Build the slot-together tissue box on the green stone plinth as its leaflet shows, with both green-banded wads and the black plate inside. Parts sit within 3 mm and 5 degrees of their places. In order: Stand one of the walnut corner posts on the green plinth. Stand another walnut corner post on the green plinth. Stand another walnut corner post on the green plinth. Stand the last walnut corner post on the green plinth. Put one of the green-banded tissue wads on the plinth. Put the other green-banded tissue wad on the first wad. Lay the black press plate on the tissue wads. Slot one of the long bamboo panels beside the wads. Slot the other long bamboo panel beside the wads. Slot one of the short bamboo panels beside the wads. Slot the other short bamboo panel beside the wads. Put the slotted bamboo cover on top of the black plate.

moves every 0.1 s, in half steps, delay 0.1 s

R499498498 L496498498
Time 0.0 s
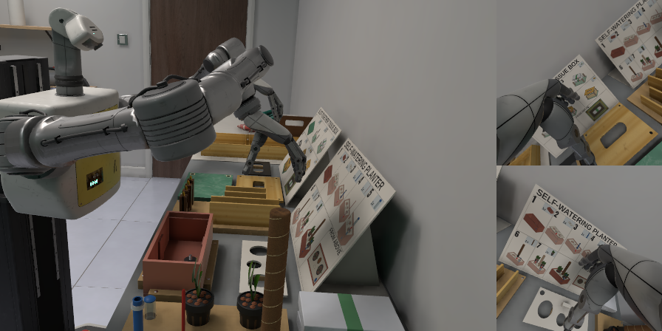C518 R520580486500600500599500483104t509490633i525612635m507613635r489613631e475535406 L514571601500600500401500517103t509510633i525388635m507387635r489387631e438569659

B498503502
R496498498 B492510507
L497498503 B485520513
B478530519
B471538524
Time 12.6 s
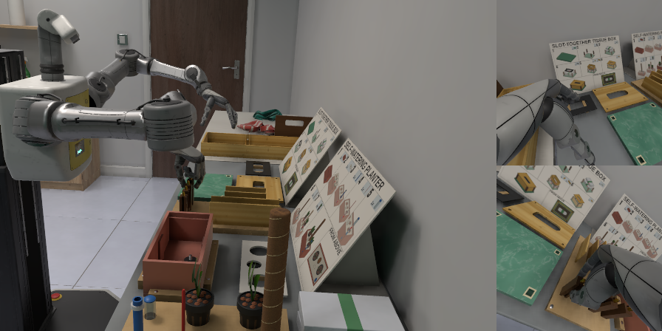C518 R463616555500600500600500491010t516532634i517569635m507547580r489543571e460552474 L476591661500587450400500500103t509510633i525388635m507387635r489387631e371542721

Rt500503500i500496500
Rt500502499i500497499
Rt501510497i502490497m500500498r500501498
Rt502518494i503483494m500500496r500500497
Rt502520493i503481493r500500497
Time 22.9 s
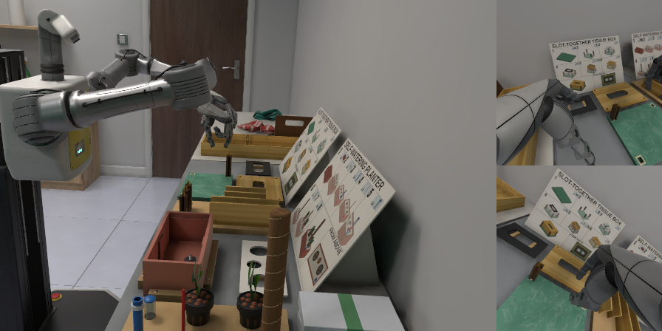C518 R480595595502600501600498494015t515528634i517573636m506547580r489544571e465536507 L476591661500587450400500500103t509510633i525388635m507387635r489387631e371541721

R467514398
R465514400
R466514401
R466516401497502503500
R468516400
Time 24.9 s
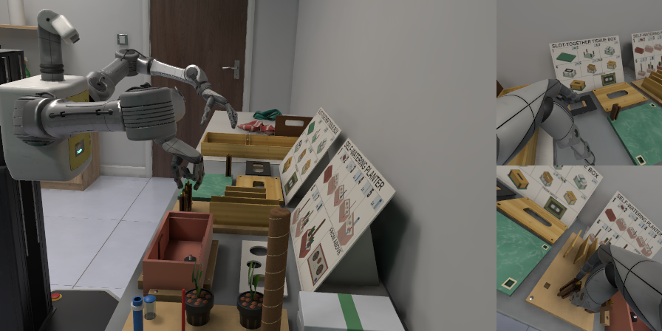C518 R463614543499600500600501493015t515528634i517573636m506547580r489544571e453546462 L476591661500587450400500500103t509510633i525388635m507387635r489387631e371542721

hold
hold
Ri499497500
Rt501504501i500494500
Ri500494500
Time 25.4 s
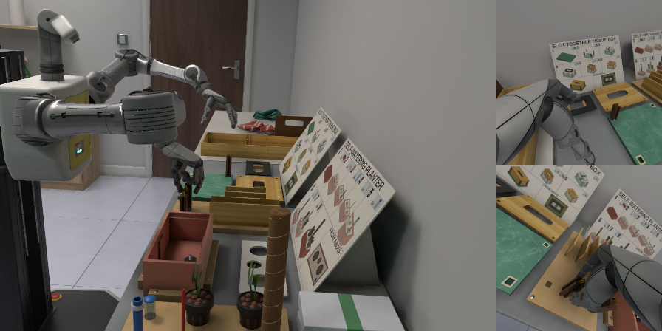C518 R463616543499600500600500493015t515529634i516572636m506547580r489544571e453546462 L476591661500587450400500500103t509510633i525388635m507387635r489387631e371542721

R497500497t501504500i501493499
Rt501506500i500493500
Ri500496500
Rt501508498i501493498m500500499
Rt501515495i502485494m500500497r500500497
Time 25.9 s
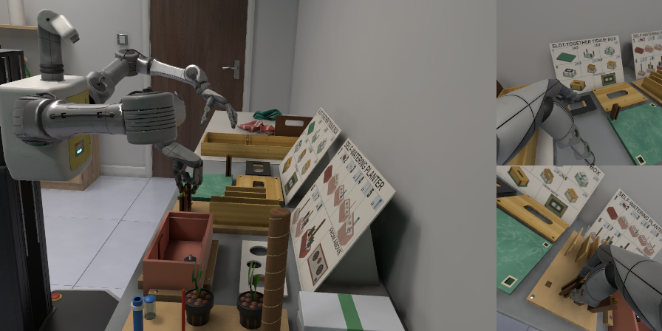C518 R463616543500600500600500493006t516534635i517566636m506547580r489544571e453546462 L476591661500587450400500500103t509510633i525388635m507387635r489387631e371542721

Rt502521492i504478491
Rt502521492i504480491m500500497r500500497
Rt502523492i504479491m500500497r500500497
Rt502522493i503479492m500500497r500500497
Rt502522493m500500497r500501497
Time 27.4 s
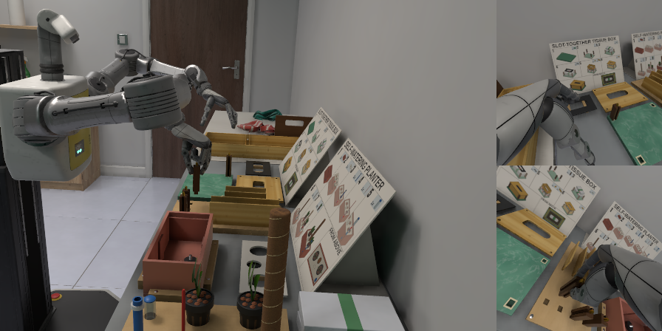C518 R471603553499600499600501492005t516535634i521564636m507548568r489546560e456540469 L476591661500587450400500500103t509510633i525388635m507387635r489387631e371542721

R566522572
R563528568
R555528558
R541524544500502497500
R527516530t505521492
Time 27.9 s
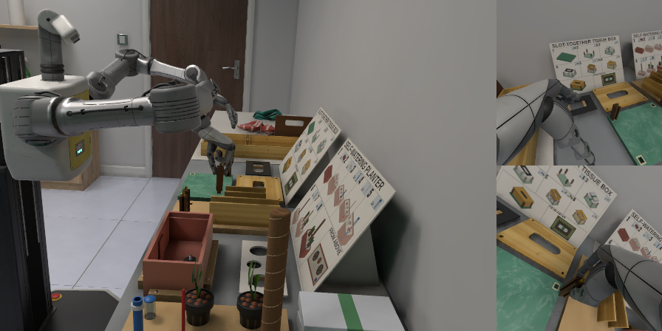C518 R486609568499600499600501492005t516535634i521564636m507548568r489546560e462545483 L476591661500587450400500500103t509510633i525388635m507387635r489387631e371541721

R513508516t506522492
Rt506521492
Rt506521493
R499498498t506521493
Rt507521493
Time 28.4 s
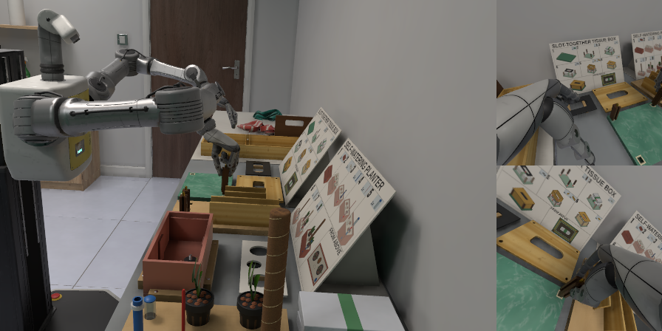C518 R489611571500600499600500491005t516535634i521565636m507548568r489546560e464546488 L476591661500587450400500500103t509510633i525388635m507387635r489387631e371541721

Rt507521492
R497498497502502499500t507521492
R497498497500504500500t508521492
R499500498500504500500t508521493
R497500500499504498500t508521493
R497500497499504498500t508521493
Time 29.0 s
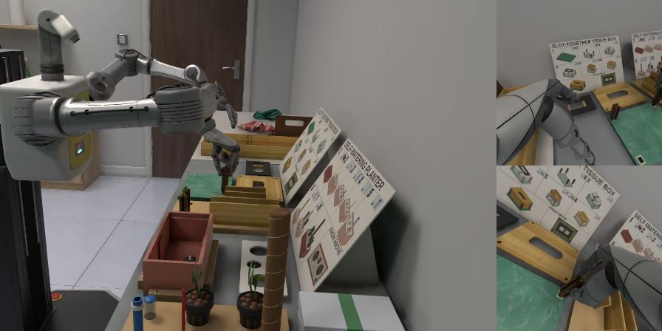C518 R489611572500600499599500489005t516536634i521565636m507548568r489546560e464547489 L476591661500587450400500500103t509510633i525388635m507387635r489387631e371541721

R497498497499504498500t509521492
R499498498500504500500t509522492
R499498498500504500500t509521492i500477490
R497500497499504498500t509521493
R496500498t509521493
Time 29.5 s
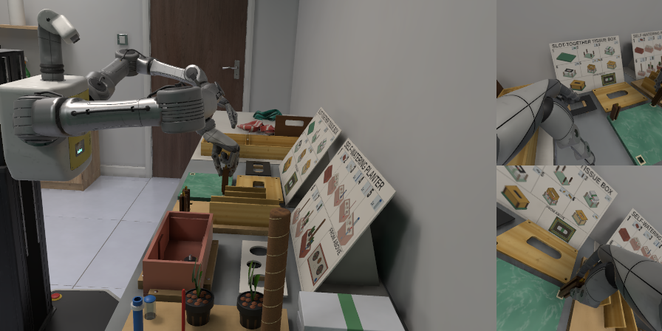C518 R489611572500600498599499485005t516535634i520565636m507548568r489546560e464546490 L476591661500587450400500500103t509510633i525388635m507387635r489387631e371541721

R497498500499504498500t509522493i501478491
Rt510522492
R499500498500504500500t510522492
R496500498500504500500t510522492i504479492
R496500498499504498500t510522492
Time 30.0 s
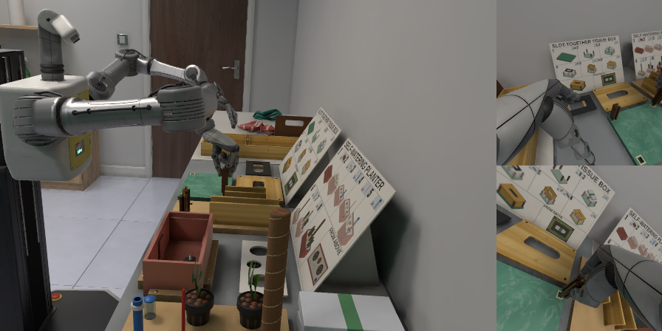C518 R489611572501600498598498482005t516535634i517564636m507548568r489546560e465546491 L476591661500587450400500500103t509510633i525388635m507387635r489387631e371541721

Rt510522493
R499498498500504500500t510521493
R499498498500504500500t510521492
R497498497499504498500t510521492i502478491
R497500497499504498500t510521492
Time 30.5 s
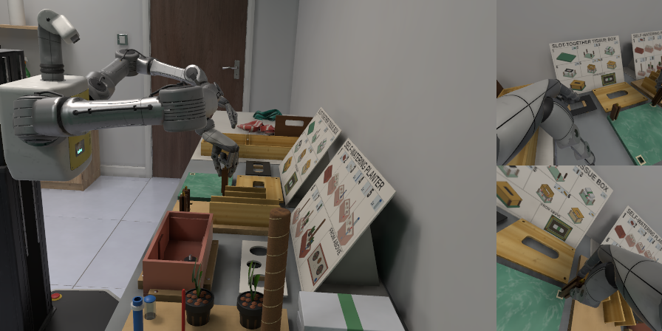C518 R489611572502600497598498478005t516536634i518565636m507548568r489546560e465546493 L476591661500587450400500500103t509510633i525388635m507387635r489387631e371541721

Rt510521493i503479492
R499500498500504500500t510521493
Rt510521493
R497500500500504497500t510521493
R497502500t510521493
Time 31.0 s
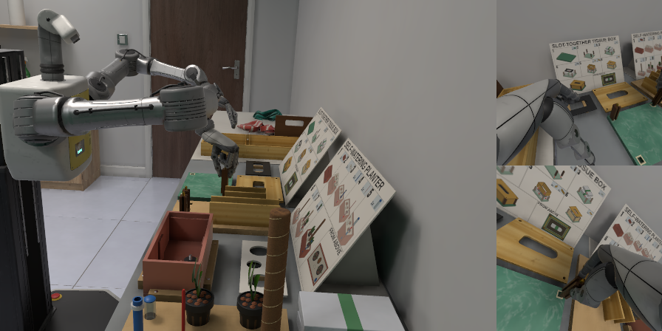C518 R489612572502600496597497475005t516535634i517565636m507548568r489546560e465546494 L476591661500587450400500500103t509510633i525388635m507387635r489387631e371541721

R499506498t510521493
R497508497t510521493
R497508497t510521493
R499510498t510521493
R499498498t510521493
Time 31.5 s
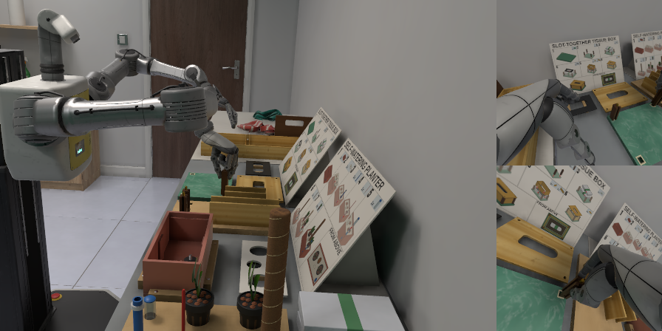C518 R489613572503600496597496474005t516535634i517565636m507548568r489546560e465547495 L476591661500587450400500500103t509510633i525388635m507387635r489387631e371541721

Rt509521493
Rt509521493
Rt509521493
Rt509521493
Rt509521493
R499496498t509521493
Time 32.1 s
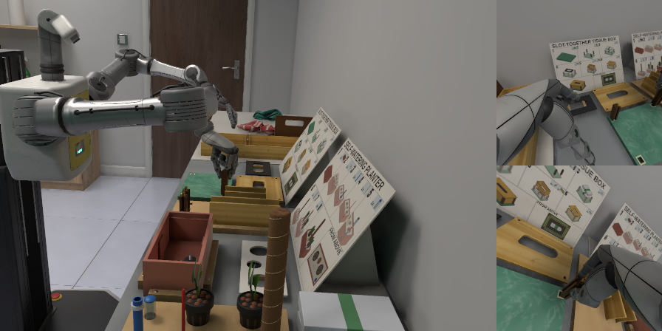C518 R489613572503600496597496474005t516535634i517565636m507548568r489546560e465547495 L476591661500587450400500500103t509510633i525388635m507387635r489387631e371541721

R499492498t509521493i504478491
R497490497t509521493
R497492497t509521493
Rt509521493
Rt509521493
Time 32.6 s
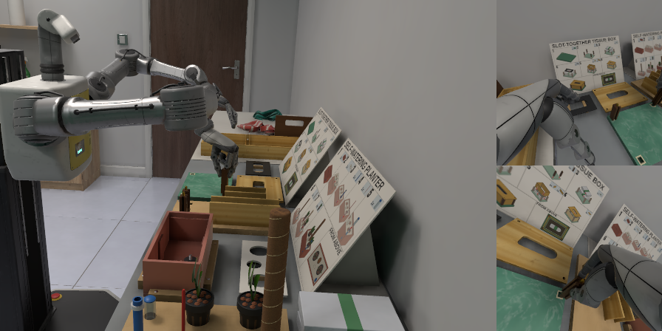C518 R489612572503600496597496474005t516535634i517564636m507548568r489546560e465546494 L476591661500587450400500500103t509510633i525388635m507387635r489387631e371541721

Rt509521493
Rt509521493
R497500500500498500500t509521493
Rt509521493
R499500498503498500500t509521493
R499500498503496500500t509521493
R497500497502496499500t509521493
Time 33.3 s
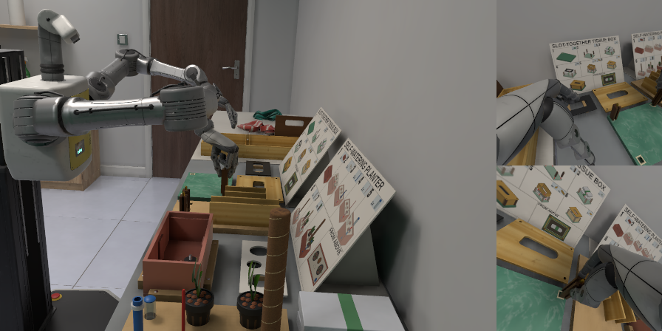C518 R489612572503600497597497476005t516535634i517564636m507548568r489546560e465547494 L476591661500587450400500500103t509510633i525388635m507387635r489387631e371541721

R496498498502496499500t509521493
R497498500t509521493
R499500498503498500500t508521493
R499500498503496500500t508521493
R499500498502496499500t508521493
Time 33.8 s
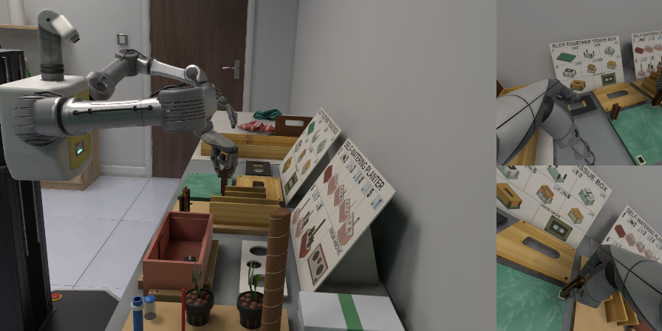C518 R489612572503600499598497479005t516535634i517564636m507548568r489546560e465547492 L476591661500587450400500500103t509510633i525388635m507387635r489387631e371541721

R499500498502496499500t508521493
Rt508521493
R497500500503498500500t508521493
R497502500t508521493
R497506497t508521493
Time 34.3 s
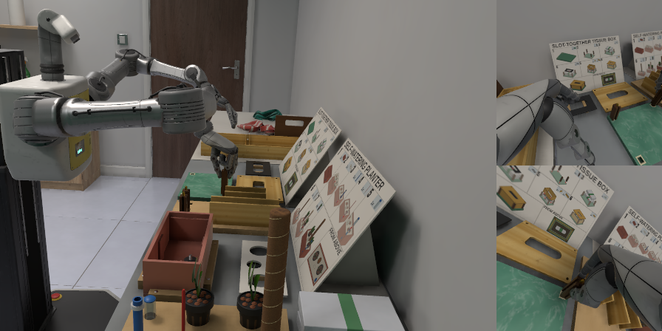C518 R489613572503600500598497482005t516535634i517564636m507548568r489546560e465547491 L476591661500587450400500500103t509510633i525388635m507387635r489387631e371541721

R497510497t508521493
R499498498t508521493
Rt508521493
Rt508521493
Rt508521493
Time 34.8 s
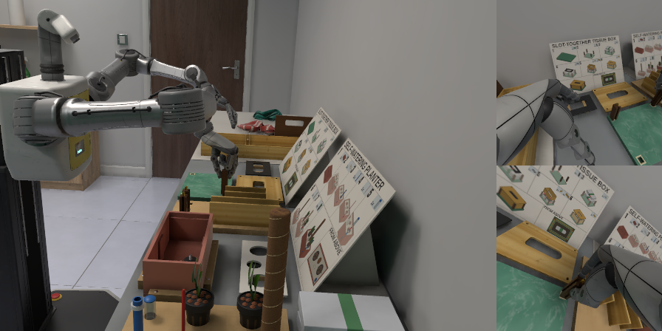C518 R489613572503600500598497482005t516535634i517564635m507548568r489546560e465547491 L476591661500587450400500500103t509510633i525388635m507387635r489387631e371542721

Rt508521493
Rt508521493
Rt508521493
R497500497500496500500t508521493
R497500497502492499500t508521493
R497498497502490499500t508521493
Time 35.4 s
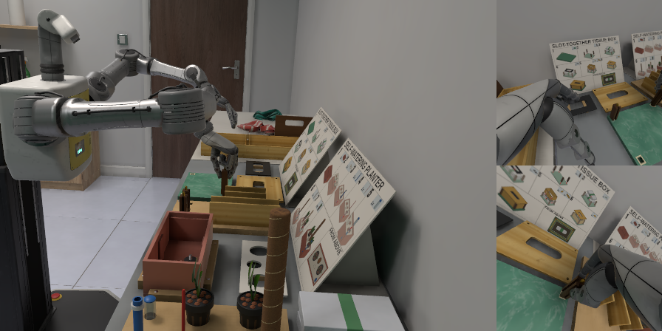C518 R489613572504600501599496484005t516535634i517564635m507548568r489546560e465547490 L476591661500587450400500500103t509510633i525388635m507387635r489387631e371541721

R499500498500490500500t508521493
R499500498t508521493
Rt507521493
R499500498500506500500t507521493
R499500498500512500500t507521493
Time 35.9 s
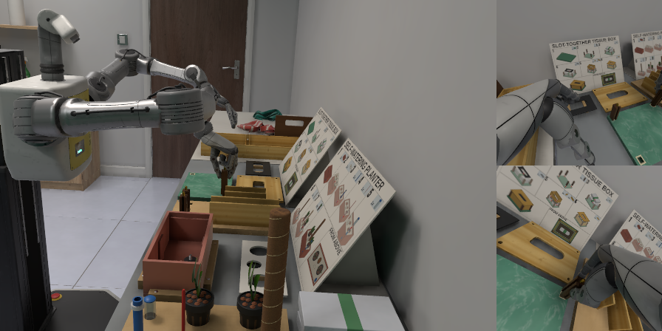C518 R489613572504600501599496488005t516535634i517564635m507548568r489546560e464547489 L476591661500587450400500500103t509510633i525388635m507387635r489387631e371541721

R499498498500514500500t507521493
R499498498500514500500t507521493
R497500497500512500500t507521493
R497500497500510500500t507521493
R499500498t507521493
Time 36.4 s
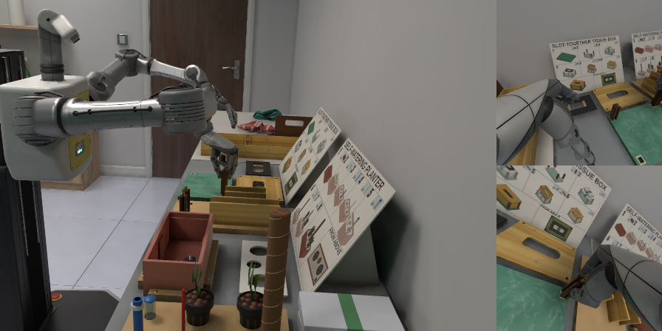C518 R489613572503600500597497476005t516535634i517564635m507548568r489546560e465548493 L476591661500587450400500500103t509510633i525388635m507387635r489387631e371541721

Rt507521493
R499500498500496497500t507521493
R499500498500492497500t507521493i504478491
R497500497500490500500t507521493
R497500497500492500500t507521493
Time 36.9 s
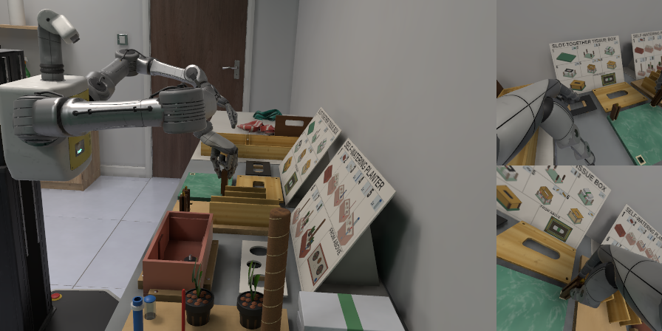C518 R489613572504600500598496479005t516535634i517564635m507548568r489546560e465547492 L476591661500587450400500500103t509510633i525388635m507387635r489387631e371541721

R499500498500494500500t507521493
Rt507521493
Rt507521493
Rt507521493
Rt507521493
R497494497t507521493
R497490497t507521493
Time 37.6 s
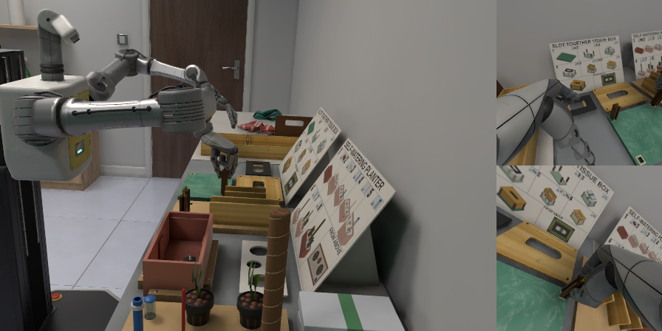C518 R489613572504600500598496482005t516535634i517564635m507548568r489546560e465547491 L476591661500587450400500500103t509510633i525388635m507387635r489387631e371541721

Rt507521493
R497496500t507521493
Rt507521493
Rt507521493
Rt507521493
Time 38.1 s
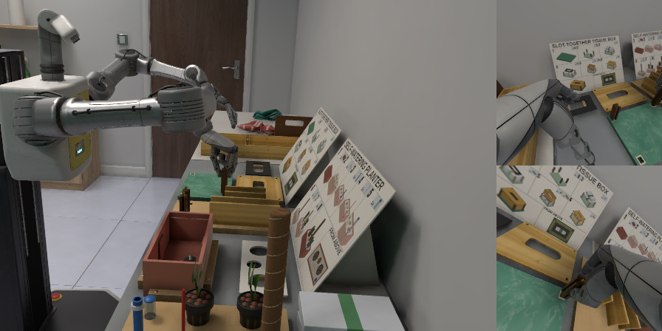C518 R489612572504600500598496482005t516535634i517564635m507548568r489546560e465547491 L476591661500587450400500500103t509510633i525388635m507387635r489387631e371541721

R499500498t507521493
R499504498500498500500t507521493
R497506497500496500500t507521493
R497508497t507521493
R499508498t507521493
R499498498t507521494
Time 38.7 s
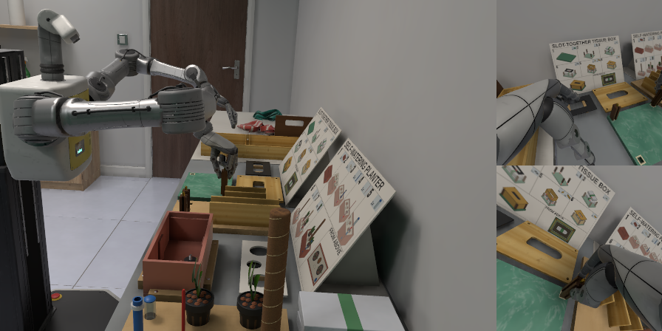C518 R489613572504600500599496484005t516535634i517564635m507548568r489546560e465547491 L476591661500587450400500500103t509510633i525388635m507387635r489387631e371541721

Rt506521494
Rt507521493
Rt507521493
Rt507521493
Rt507521493
Rt507521493
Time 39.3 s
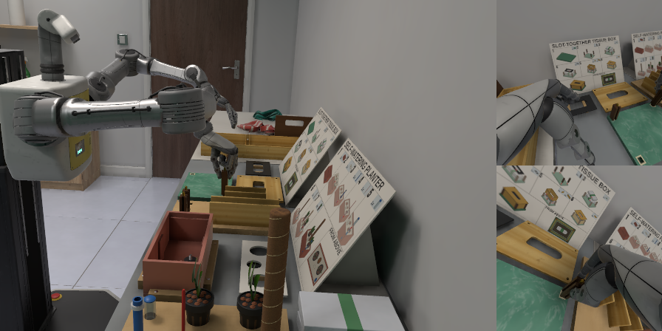C518 R489613572504600500599496484005t516535634i517564635m507548568r489546560e465547491 L476591661500587450400500500103t509510633i525388635m507387635r489387631e371541721

R499500498t507521493
R499502498t507521493
R499504498502500499500t507521493
R497504497t507521493
R497502497t507521493
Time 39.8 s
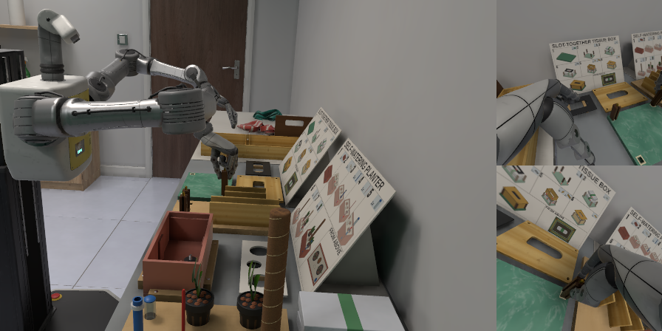C518 R489614572504600501599496484005t516535634i517564635m507548568r489546560e465548490 L476591661500587450400500500103t509510633i525388635m507387635r489387631e371541721

R499502498t506521493
R499504498t506521493
R499504498t506521493
R499504498t506521493
R499504498t506521493
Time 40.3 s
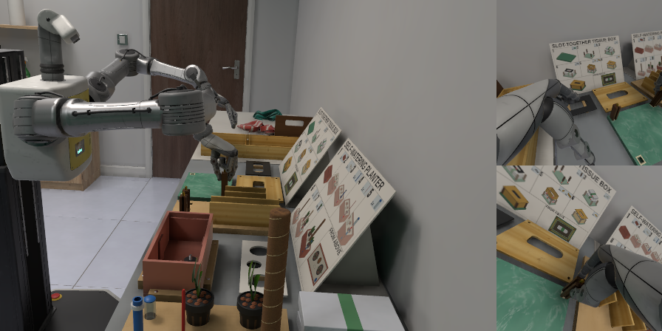C518 R489615572504600501599496484005t516535634i517564635m507548568r489546560e465548491 L476591661500587450400500500103t509510633i525388635m507387635r489387631e371541721

R499504498t506521493
Rt506521493
R497502497t506521493
Rt506521493
Rt506521493
